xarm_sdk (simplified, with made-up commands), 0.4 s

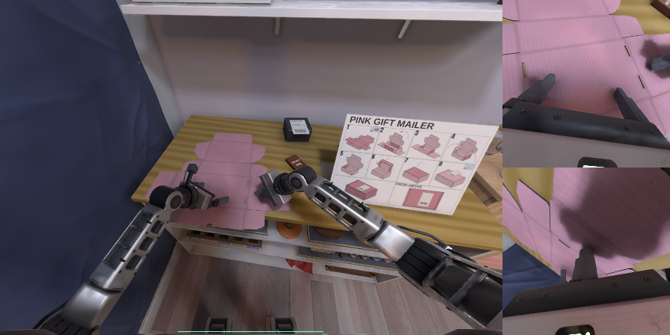R 465 -27 818, 29 55 -78, -69 -45 -57, 0. L 469 142 819, 59 -37 -72, -53 -85 0, 110. Base. Head 0 48. Camera 117 -1 1345, 67 0 -74, 0 -100 0
right.set_servo_cartesian([465.1, -26.9, 818.3, -143.8, 14.4, -46.3])
right.set_gripper_position(0)
left.set_servo_cartesian([469.1, 142.1, 818.6, 180.0, -43.7, -31.9])
left.set_gripper_position(850)
base.move(0.0, 0.0, 0.0)
head.move(0.0, 48.0)

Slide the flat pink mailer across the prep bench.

right.set_servo_cartesian([425.9, 11.3, 812.5, -147.2, 16.5, -44.7])
left.set_servo_cartesian([434.9, 180.0, 807.8, 179.8, -42.0, -33.4])
head.move(0.1, 48.0)
